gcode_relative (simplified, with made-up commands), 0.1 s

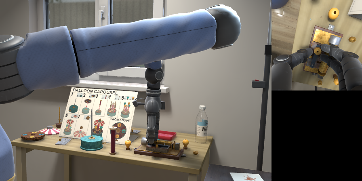R 757 -319 75, 0 1 -100, 94 33 1, 21, tips 0 -23 177, 15 21 179, -15 20 178. Camera -418 -803 446, 89 43 -14, 43 -90 2

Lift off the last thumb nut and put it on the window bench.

G91 G1 X-0.3 Y0.4 Z-0.3 A0.2 B0.2 C-10.3 S21.4
